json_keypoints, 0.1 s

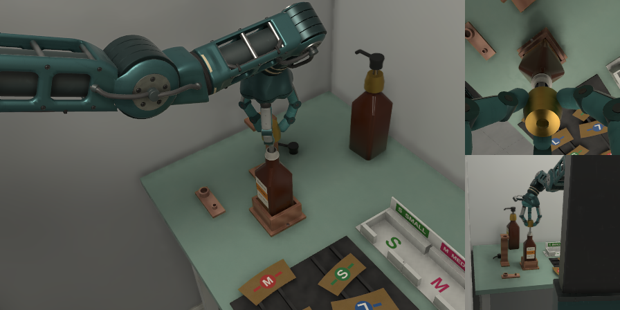R 600 153 253, 0 0 -100, 53 -85 0, 31, tips 0 -24 152, 21 12 152, -21 12 152. Base. Camera 333 -522 872, 19 71 -68, 93 -36 -11
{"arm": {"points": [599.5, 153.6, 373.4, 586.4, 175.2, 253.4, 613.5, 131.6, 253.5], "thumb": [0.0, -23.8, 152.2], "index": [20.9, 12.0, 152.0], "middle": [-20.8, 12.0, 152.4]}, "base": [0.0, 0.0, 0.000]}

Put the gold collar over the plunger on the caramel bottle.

{"arm": {"points": [599.1, 154.5, 357.3, 590.3, 170.1, 237.3, 606.8, 137.5, 237.4], "thumb": [0.0, -9.5, 146.1], "index": [4.8, 1.0, 143.0], "middle": [-3.7, 1.0, 144.3]}}
